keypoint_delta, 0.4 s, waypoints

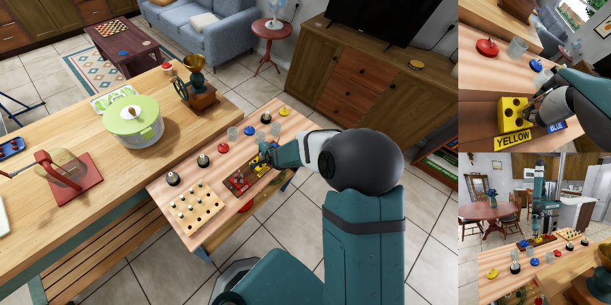R 143 744 447, -3 100 4, -4 -4 100, 4, tips 16 34 124, 16 60 125, 7 45 62. Base. Head 50 57. Camera 805, 0 84 54, 100 0 0

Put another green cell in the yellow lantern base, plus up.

R500485500500500496499500506t500496500i500502500m500500502 B500500500
